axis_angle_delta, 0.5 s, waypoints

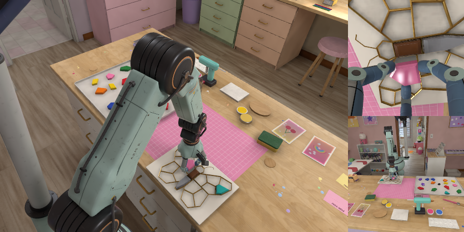R 395 87 45, 2 -1 -100, -77 64 -3, 41, tips 0 -28 146, 25 15 146, -25 15 146. Base. Camera -42 -287 891, 48 52 -71, 75 -66 2

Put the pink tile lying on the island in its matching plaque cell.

position: 0.1 -0.2 -1.5; rotation: 0.66 0.39 -0.64 2.3; gripper: 2.7; thumb: 0.0 0.7 -0.2; index: -0.9 -0.6 -0.3; middle: 0.8 -0.5 -0.3
base: 0.0 0.0 0.0
